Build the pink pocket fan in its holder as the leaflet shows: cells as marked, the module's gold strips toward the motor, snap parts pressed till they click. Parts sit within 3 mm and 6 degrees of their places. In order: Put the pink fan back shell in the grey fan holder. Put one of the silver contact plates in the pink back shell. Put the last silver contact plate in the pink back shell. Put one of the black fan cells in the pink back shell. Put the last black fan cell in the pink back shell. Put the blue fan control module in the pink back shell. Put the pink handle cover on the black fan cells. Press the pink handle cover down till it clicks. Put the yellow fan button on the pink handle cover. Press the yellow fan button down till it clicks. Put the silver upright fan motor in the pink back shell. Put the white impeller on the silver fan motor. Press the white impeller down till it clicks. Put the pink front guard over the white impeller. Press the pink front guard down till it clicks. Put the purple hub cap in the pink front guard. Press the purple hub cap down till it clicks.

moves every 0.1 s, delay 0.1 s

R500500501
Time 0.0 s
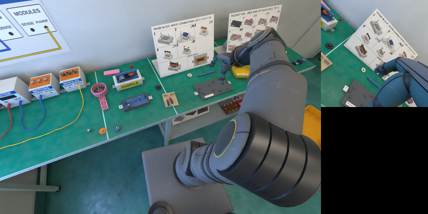C558 R556599353500600500477500597080t513490603i518589604m503590605e529544260

R500503501
R500509501e500509500
R500519501e500518500
R500527501e500525500
R500530501e500526500
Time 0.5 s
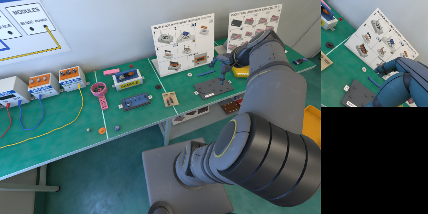C558 R558596354500600500477500597080t513490603i518589604m503590605e531541260

R501529500e500526500
R501527500e500526500
R501522501e500526500
R500514501e500521499
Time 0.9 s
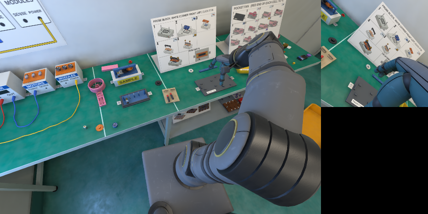C557 R557605355500600500477500597080t513490603i518589604m503590605e530549262

hold
hold
hold
R500501501
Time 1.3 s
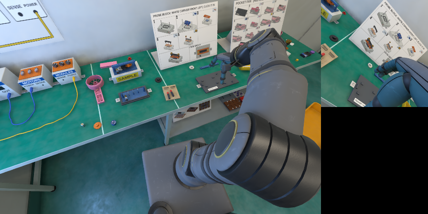C557 R558598355500600500477500597080t513490603i518589604m503590605e531543261

hold
Rt500501500i500499500m500499500
R495500501t500506501i500494501m500493500
R488500503t500511501i500488501m500488500
R474501505500499500500t500515501i500486501m500488500
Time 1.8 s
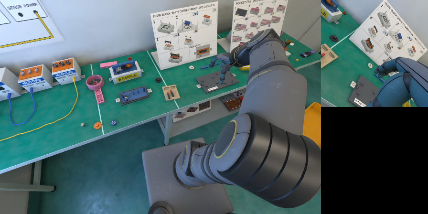C557 R558598355500600500477500597080t513493604i518585605m503586605e531543261

R459502507500498500500t500513500i500488500m500488500
R447502509500498500500t500512500i500489500m500488500
R439502510500497500500t500512500i500489500m500488500
R435502511t500513500i500489500m500488500
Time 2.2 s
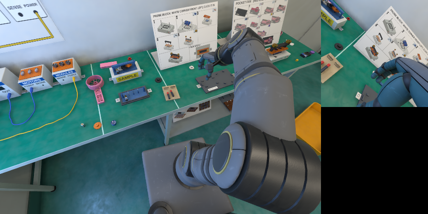C557 R543599357500600500475500597049t513508605i518570606m503571605e530544259

R434502511500497500500t500511500i500489500m500488500
R434501511500497501500t500507499i500495499m500497499
R434501511500497501500t500499500i500498500m500499500
R435501511500497501500t500502500i500498500m500498500
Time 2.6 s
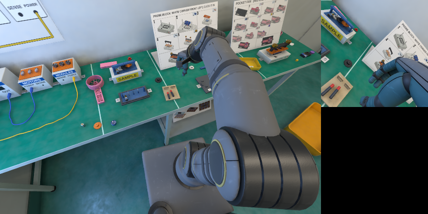C557 R520599361501600500472500596026t513520604i518559605m503560605e529544259

R434501511t501512497i500490498m500494499
R434501511501497501500t500499500i500499500m500499500
R434500511t500503500i500497500m500499500
R434501511500497501500t499496501i500504501
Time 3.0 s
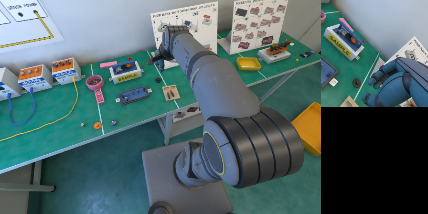C558 R493601362500600500468500595019t513524603i518554605m503557605e525544262

R435501511500497500500
R435504511500497500500
R435506511501497501500t500499500
R435510511
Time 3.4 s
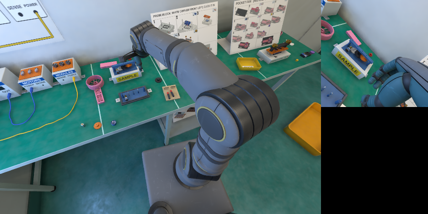C558 R471601365501600499465501594022t512522604i518557605m503558605e524544275

R435513511500497501500
R436517511
R438521511500497500500
R440525510
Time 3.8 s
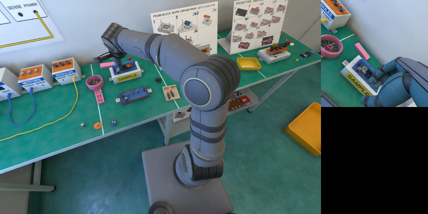C558 R448606369500600499463501593023t512522604i518557605m503557605e520548293

R441528510501498501500
R442531509501498501500
R444534509501497501500
R447534509501497500500
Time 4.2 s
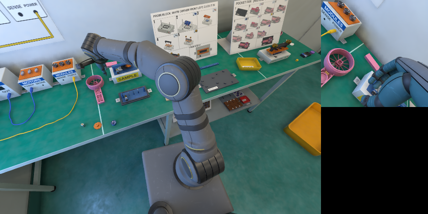C558 R427616372500600499460501592023t512522604i518557605m503557605e508559306

R450533509
R459527507501498500500
R471520505
R484511503
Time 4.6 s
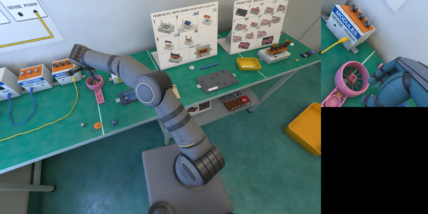C558 R410626375500600499458501591023t512522604i518557605m503557605e492574311

hold
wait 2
R501499501
hold
R500501500
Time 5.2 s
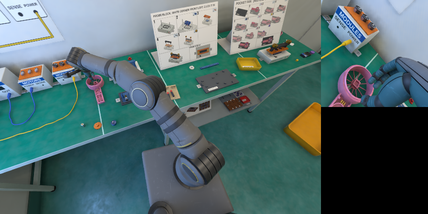C558 R407628375500600500457500590023t512522604i518557605m503557605e488580312

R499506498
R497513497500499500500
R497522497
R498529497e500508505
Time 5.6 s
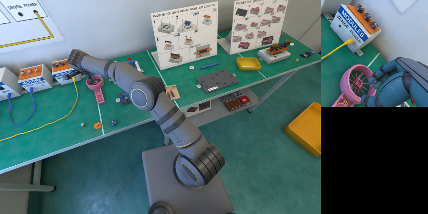C558 R406631374500600500457500590023t512522604i518557605m503557605e488580312

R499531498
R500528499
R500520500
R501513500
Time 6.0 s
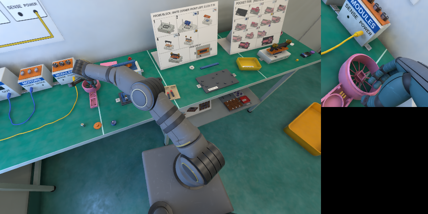C558 R406641374500600500457500590023t512522604i518557605m503557605e487583313

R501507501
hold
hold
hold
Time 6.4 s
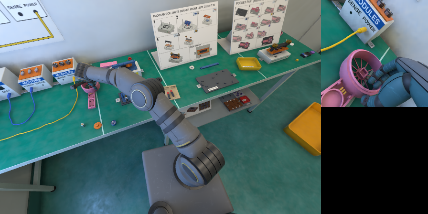C558 R406644374500600500457500590023t512521604i518557605m504557605e487584313

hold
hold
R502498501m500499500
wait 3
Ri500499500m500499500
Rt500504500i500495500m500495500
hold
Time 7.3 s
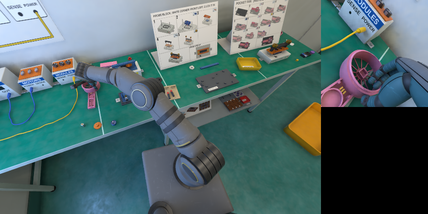C558 R406644374500600500457500590023t512521604i518557605m504557605e487584313

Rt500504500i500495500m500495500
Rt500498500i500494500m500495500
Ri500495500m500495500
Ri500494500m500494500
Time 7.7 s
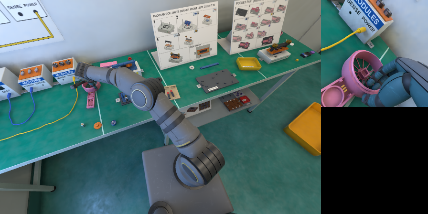C558 R406644374500600500457500590015t512524604i518551606m504552606e487584313

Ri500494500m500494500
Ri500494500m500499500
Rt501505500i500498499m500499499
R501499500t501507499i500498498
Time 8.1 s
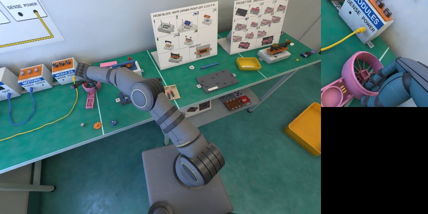C558 R406644374500600500457500590012t512520604i518545606m504547606e487584313

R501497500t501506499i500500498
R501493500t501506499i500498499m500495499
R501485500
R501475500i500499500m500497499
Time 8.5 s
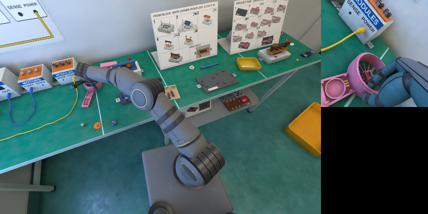C558 R406643374500600500457500590006t513526604i518542604m504547605e487583313

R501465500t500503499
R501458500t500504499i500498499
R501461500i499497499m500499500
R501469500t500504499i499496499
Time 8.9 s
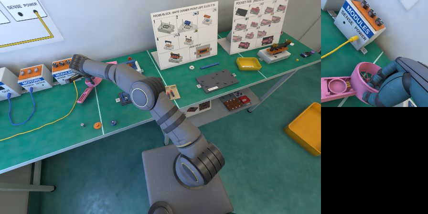C558 R406633374500600500457500590003t513527604i518543605m504544605e488581312

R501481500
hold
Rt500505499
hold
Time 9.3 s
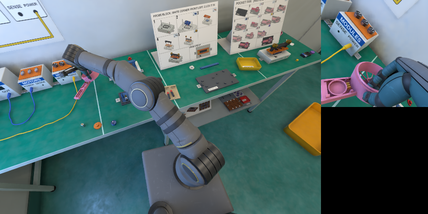C558 R406625374500600500457500590002t513528604i517542605m503544605e487580311

hold
R503506499i500496498m500498499
R505514498t500505499i500495498
R507524497t500506499
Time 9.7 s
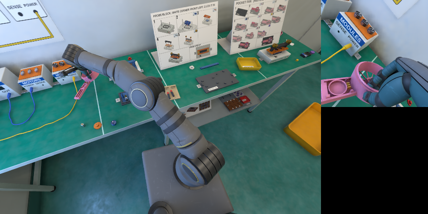C558 R406625374500600500457500590002t512528604i517542605m503544605e488580311

R509530496
R507530497
R505526498t501507498
R503522499
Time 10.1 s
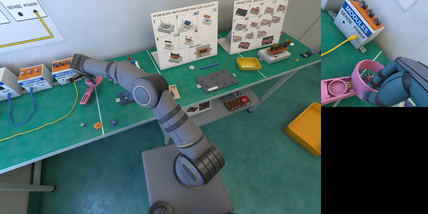C558 R408635373500600500457500590002t512528604i518541605m503544605e490577312

R502519500
R501515500
R501511500m500497499
R501506500
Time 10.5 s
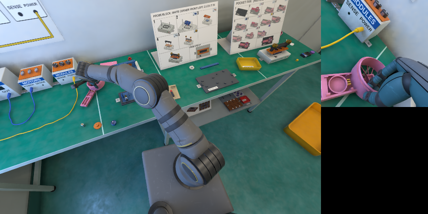C558 R409642372500600500457500590002t512528604i518541605m503544605e490579312

hold
hold
hold
Rt501505498i500497499m500498499
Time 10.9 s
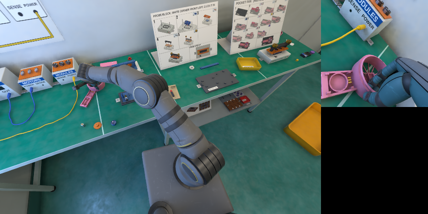C558 R409644372500600500457500590002t512528604i518541605m503544606e490579313

Rt500502500i500499500m500499500
Rt500499500i500501500m500501500
Rt500499500i500502500m500502500
Rt500498500i500502500m500502500
Rt500498500i500503500m500503500
Rt500495500i500508500m500507500
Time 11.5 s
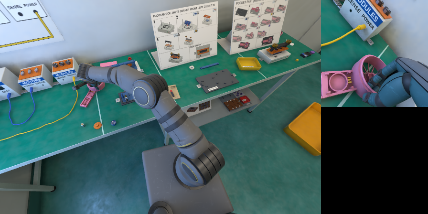C558 R409644372500600500457500590005t512526604i518543605m503546606e490579312

Rt501493500i500513500m500511499
Rt501496500
Rt501499500
Ri500504500
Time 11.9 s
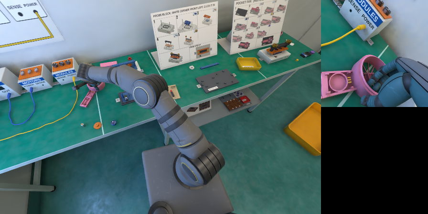C558 R409644372500600500457500590021t513520604i518553605m503555605e490579312

hold
Rt500501500
R501496500
R501491500
R500481500500501501500
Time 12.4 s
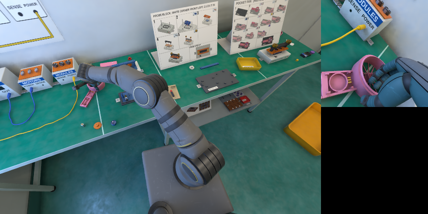C558 R409644372500600500457500590023t513521604i518557605m503557605e490579312

R499473500500504501500
R497472499500514500500
R495478497500524500500
R493484496500529500500
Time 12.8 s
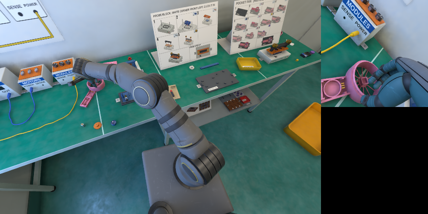C558 R408636372500600500462500592023t513521604i518557605m503557605e489577311

R492486496500530500500
R494489497500525500500e461561482
R498493496500516500500e466561482
Re481540488
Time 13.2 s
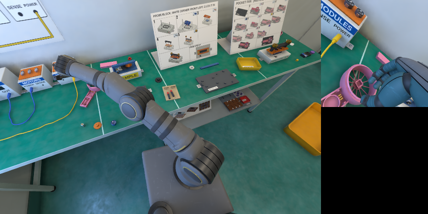C558 R405631371499600500495500600023t513521604i518557605m503557605e478590306

hold
hold
hold
R499500501500502502500e507485505
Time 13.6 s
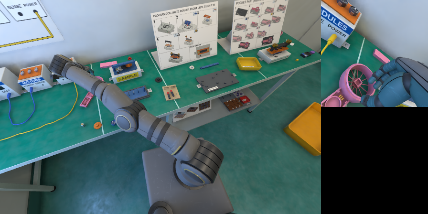C558 R406630370500600500501500600023t513521604i518557605m503557605e473600303

R499501500500503504500e512469510
R498501500501506508500
R498503499501509511500
R496504499501511514500
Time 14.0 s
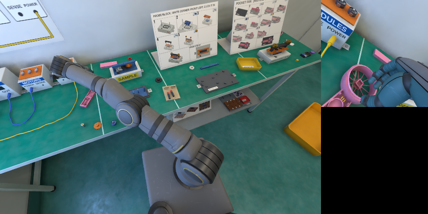C558 R405631370496600500504500600023t513521604i518557605m503557605e476592305

R495505499502512515500
R496512500502510513500
R497520500502507510500
R498527500501504506500
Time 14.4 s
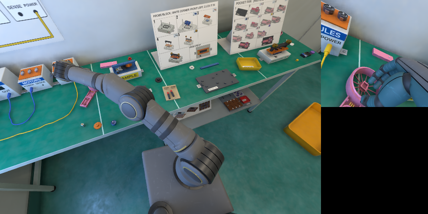C558 R402633370480598504518499598023t513521604i518557605m503557605e480585306

R499527500
R500522500
R501515500
hold
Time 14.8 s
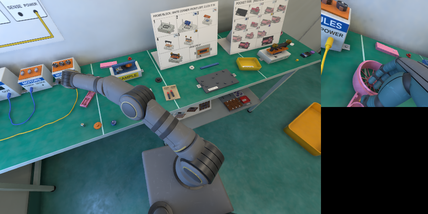C558 R401642370475597506521500598023t513521604i518557605m503557605e480585306

R501503500
hold
hold
hold
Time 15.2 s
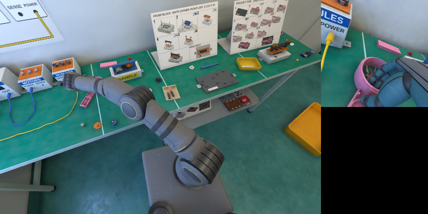C558 R402644370475597506521500598023t513521604i518557605m503557605e480586306

Rt500503500i500499500m500498500
Rt500505500i500497500m500496500
hold
Rt500504500i500497500m500496500
Rt500504500i500497500m500496500
Rt500504500i500497500m500496500
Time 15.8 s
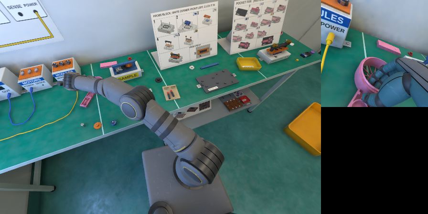C558 R402644370475597506521500598015t513526604i518554605m503553605e480586306

Rt500504500i500497500m500496500
Rt500504500i500496500m500496500
Rt500504500m500496500
Rt499504500i500496500m500495500
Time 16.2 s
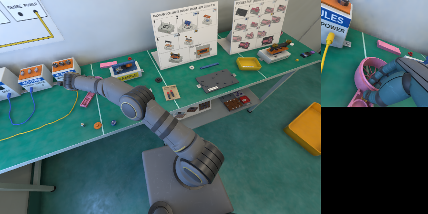C558 R402644370475597506521500598006t513530604i518551605m503549605e480586306

Rt499499500i500496500m501500500
hold
Rt500501499i500498500m501499499
Rt501507498i500499499m500497499
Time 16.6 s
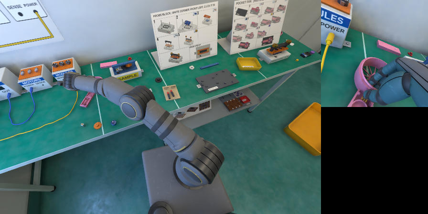C558 R402644370475597506521500598004t513530605i518547605m504548605e480586306

Rt501512497i499497499m500495499
Rt501511497i499497498m500496499
Rt500509497i500496498
R501496501m500496498
R501492501
R501482500
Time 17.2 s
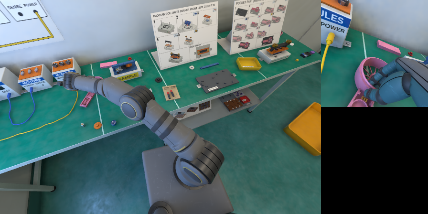C558 R402644370475597506521500598001t513533604i518547605m504547606e480586306

R501473500
R501462500
R501458500
R501463500
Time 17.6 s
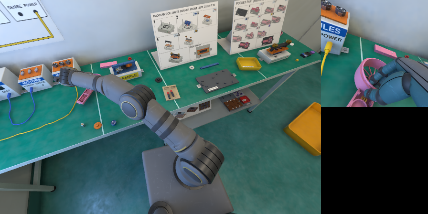C558 R402636370475597506521499598001t513533604i518547605m503547606e480584306

R501472500
R501484500
hold
hold
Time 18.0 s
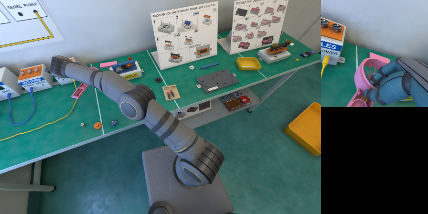C558 R402625370475597506521500598001t513533604i518547605m503547606e480582305

hold
R504493498
R508485494
R517470487
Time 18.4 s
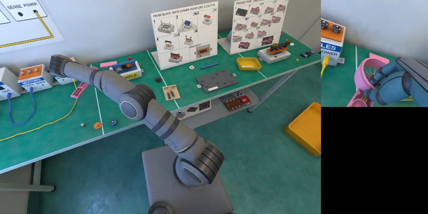C558 R402624370475597506521500598001t513533604i518547605m503547606e481582305

R525459482500501500500
R537453480500502500500
R547455482499504500500t500508498i499496499m500495498
R557463487499506499500
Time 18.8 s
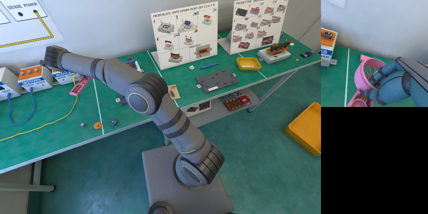C558 R411611364474596507522499597001t513533604i518547605m503547606e489568302

R564472493499508499500
R569484500500509499500
R571494506500510499500
R572502510500511499500
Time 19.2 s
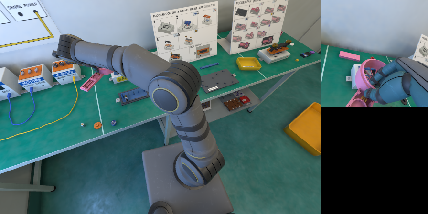C558 R433602362475596509531499595001t513533605i517548605m503546605e505553294

R571507513500512498500
R570510514500512498500
R570511514500512499500
R569511514500511499500
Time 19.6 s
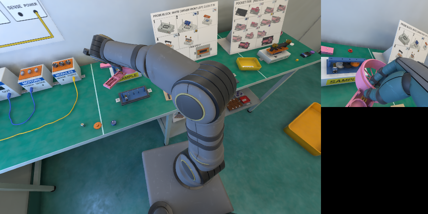C558 R457604366478597513544498590001t513533605i517548605m503546605e516547286

R569510513500511499500
R569510514500511499500
R569511514500512499500
R569511514500512499500
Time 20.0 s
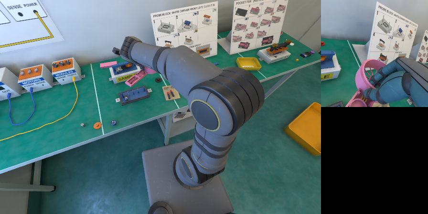C558 R481608371480597516555498583001t513533605i517548605m503546605e522545279

R569511514500512499500
R569511514500511499500
R570511514500511499500t499508497m501495497
R569511514500511499500
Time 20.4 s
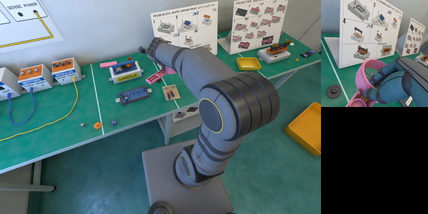C558 R505612376484597518566497575001t513533605i517548605m503546605e525544277

R569510514500511499500
R569511514500511498500
R569510514500512498500
R569511514500512499500
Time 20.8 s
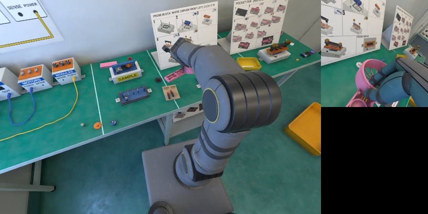C558 R529616381487597520576496565001t513533605i517547605m504546605e527544279

R569511514500512499500
R569511514500511499500
R569512513500511499500
R568513513501511499500
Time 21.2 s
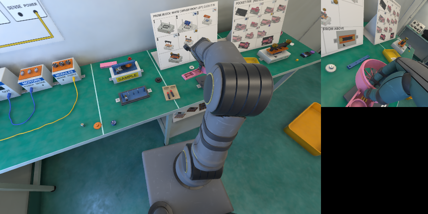C558 R553620386491597521584496554001t513533605i517547605m504546605e529546286

R567516513501511499500
R563521513500510498500
R556525512500509499500
R539526509500507499500
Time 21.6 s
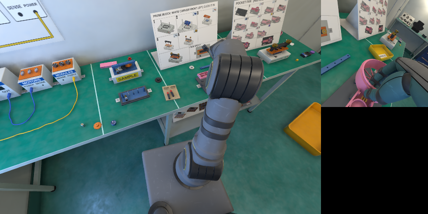C558 R576626390495597522590495543001t513533605i517547605m504546605e532550297

R521523505
R507515502
hold
hold
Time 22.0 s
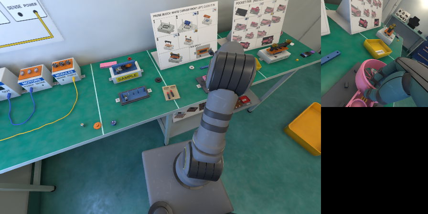C558 R584633392496597522592495539001t513533605i517547605m504546605e535554304

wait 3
R499500500
hold
R499500500
hold
